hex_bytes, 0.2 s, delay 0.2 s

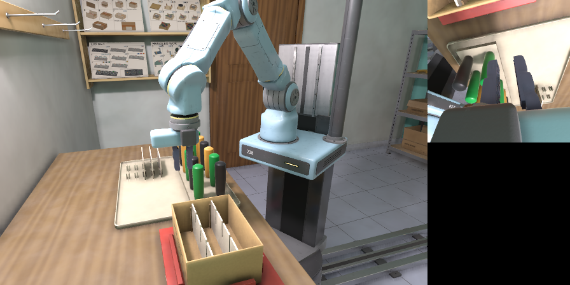R -68 258 581, 0 100 -1, -96 0 -28, 18. Camera 427, -1 33 94, 100 2 0

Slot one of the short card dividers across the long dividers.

5B08BE7E8800800800BFF
